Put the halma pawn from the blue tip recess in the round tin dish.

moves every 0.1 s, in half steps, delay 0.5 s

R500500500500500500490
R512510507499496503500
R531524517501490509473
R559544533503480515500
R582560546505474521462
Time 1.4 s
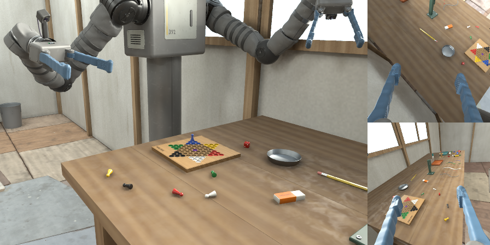C517 R442521440584524452450499413124e379544545 L609509483487581443404503527124e582518562

R599570556505468525500
R605572562505466525482
R607574565505464528500
R606574563505464528481e482480438
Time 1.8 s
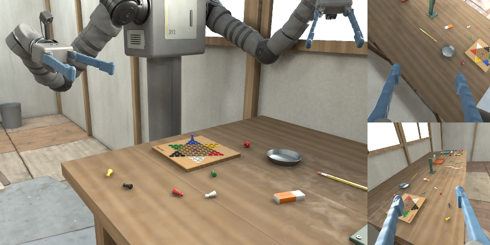C517 R446524442585527456454498411098e379543545 L609509483487581443404503527124e582518562

R606576563505464528500
R605576562506464527478
R604578560505464528500
R601580559505464528500
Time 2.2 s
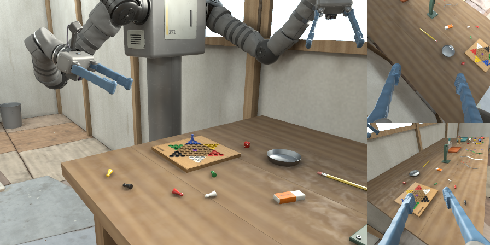C517 R463536451587540472471495404063e375540541 L609509483487581443404503527124e582518562

R597580553505466528500
R588580547505470525500e533492381
R573572535503474522500e538496396
R556564525502478518500
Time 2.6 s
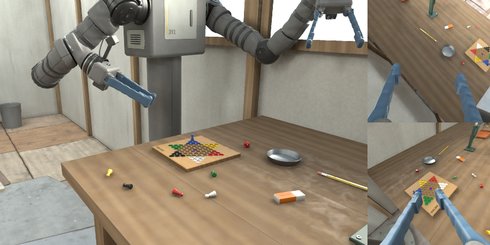C517 R480548461584554491492495400026e373537527 L609509483487581443404503527124e582518562

R536546514502484513500
R519526506
hold
hold
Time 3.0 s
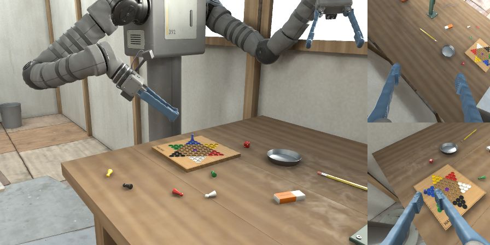C517 R495561469575565507510498401026e377535508 L609509483487581443404503527124e582518562

hold
R514516503
R528532505
R536544507
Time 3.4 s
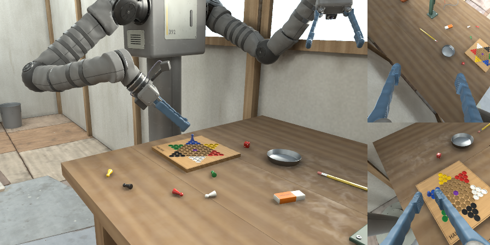C517 R500567471571570512517500402026e381535501 L609509483487581443404503527124e582518562

R533542506
R525532505
R517522503
R508512502
hold
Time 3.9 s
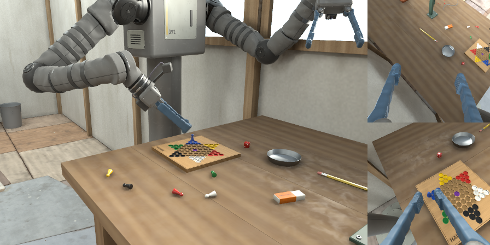C517 R502570471571570512517500402026e383537500 L609509483487581443404503527124e582518562

hold
R500500500502500499481
hold
hold
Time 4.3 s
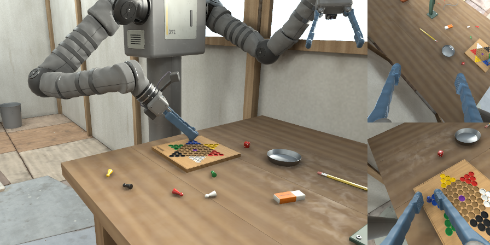C517 R506575472571570512517500402026e386540500 L609509483487581443404503527124e582518562

hold
hold
hold
hold
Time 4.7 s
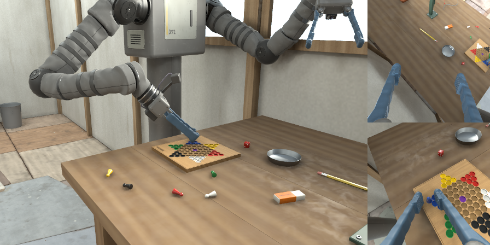C517 R507575472571569513517500402026e386540500 L609509483487581443404503527124e582518562

hold
R500488500
R502474499
R503450498
R510434493e509488470
R533424480499500498500
R560428464501500497500
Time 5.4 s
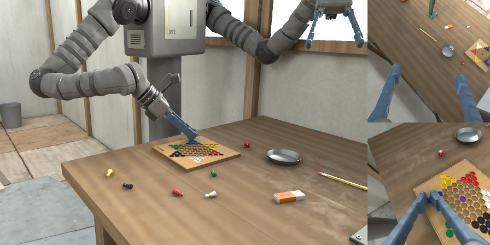C517 R507575472571569513517501402007e386540500 L609509483487581443404503527124e582518562

R586448446499500496500
R601470436
R610490430501500494500e610522434
R613500428e616524447
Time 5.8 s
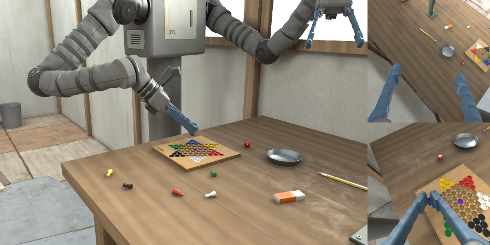C517 R508568471571569513517500401007e387538496 L609509483487581443404503527124e582518562

R613508428e619524458
R613514428499502496500
R612520431499502496500
R611524432
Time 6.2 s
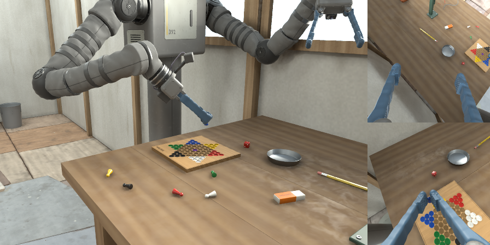C517 R521560463572568513517500402007e401539483 L609509483487581443404503527124e582518562

R606530439499500496500
R598534448
R580538465499502496500e583512501
R561538480
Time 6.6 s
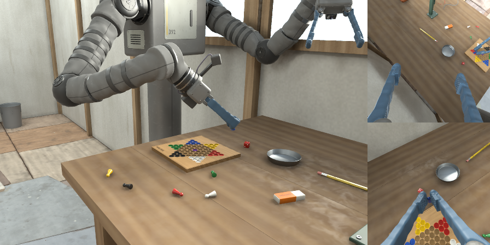C517 R539561451574566513517501402007e421542475 L609509483487581443404503527124e582518562

R538530491
hold
hold
hold
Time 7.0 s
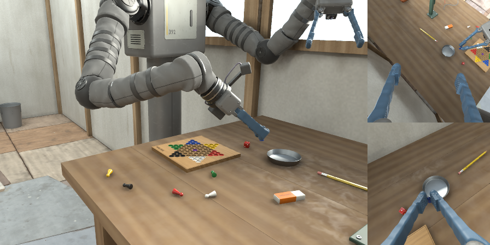C517 R556565441575565514518501402007e438542472 L609509483487581443404503527124e582518562

hold
hold
R509512503
R519524504
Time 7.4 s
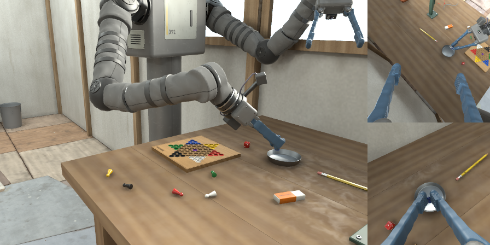C517 R562569439576564513517500401007e442543473 L609509483487581443404503527124e582518562

R525532505499498498500
R525532505
R519524504
R514518503
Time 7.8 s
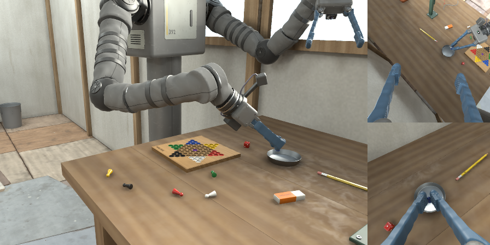C517 R562570439576564513517500401007e442544474 L609509483487581443404503527124e582518562

hold
hold
hold
hold
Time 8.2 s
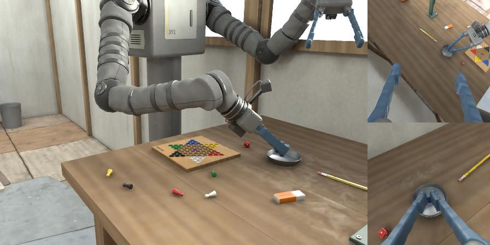C517 R566575440576563513517500402007e446545475 L609509483487581443404503527124e582518562

R500500500500500500515
hold
hold
hold
hold
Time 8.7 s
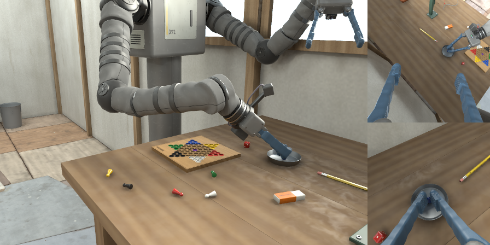C517 R567576440576563513517499402007e447545475 L609509483487581443404503527124e582518562

hold
R494492499
R483480497
R464460493500500500509
R443442491
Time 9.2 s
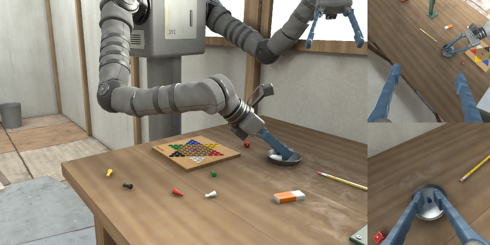C517 R567576440576563513517499402022e447545475 L609509483487581443404503527124e582518562

R422426485500500500531e433478480
R408416483e422474478
R407418484502500499536
R412430485
R434450489
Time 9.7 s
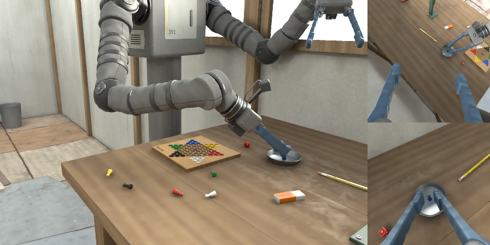C517 R562571440576563513517499401022e442544474 L609509483487581443404503527124e582518562

R459472494501498502500
hold
hold
hold
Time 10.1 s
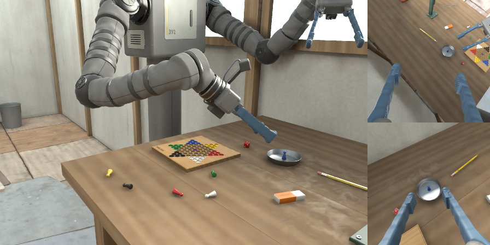C517 R548558437577563512517499401060e429540471 L609509483487581443404503527124e582518562

R500500500
hold
hold
hold
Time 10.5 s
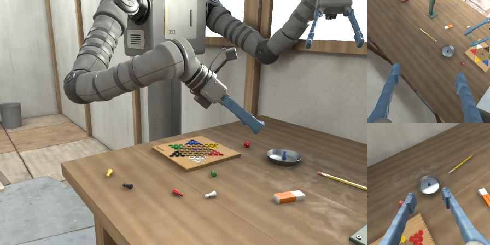C517 R543554436576563513517500401060e425537470 L609509483487581443404503527124e582518562

hold
hold
hold
hold
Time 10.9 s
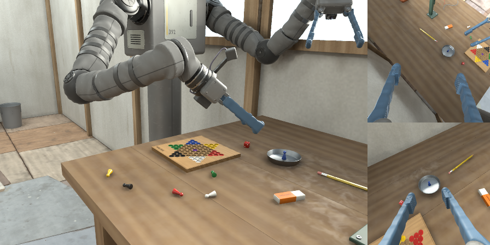C517 R543554436576564513517500402060e425537470 L609509483487581443404503527124e582518562

hold
hold
hold
hold
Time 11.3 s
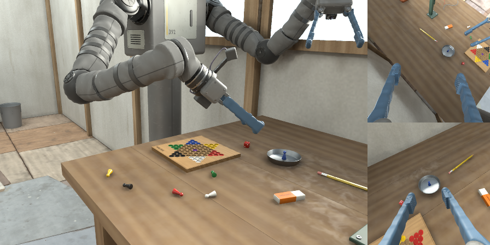C517 R543554436576564513517500402060e425537470 L609509483487581443404503527124e582518562

done
